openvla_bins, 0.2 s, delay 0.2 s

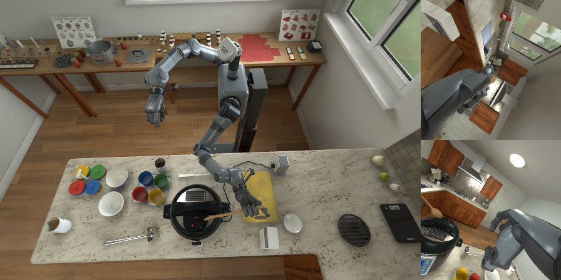R -240 -74 893, 2 86 52, -21 51 -83, 21, tips 17 20 108, 26 72 109, 6 44 75, -13 40 66. L 176 301 750, -2 26 -97, -48 -85 -21, 0, tips 61 -98 78, 25 -46 56, 6 -44 53, -14 -42 48. Base. Camera 1272, -1 -51 -86

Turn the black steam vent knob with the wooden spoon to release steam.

128 128 128 128 128 128 57 128 128 128 128 128 128 128 128 128 128 128 128 127 149 118 127 137 155 0 128 127 128 128 128 128 128 128 128 128 128 128 128 128 128
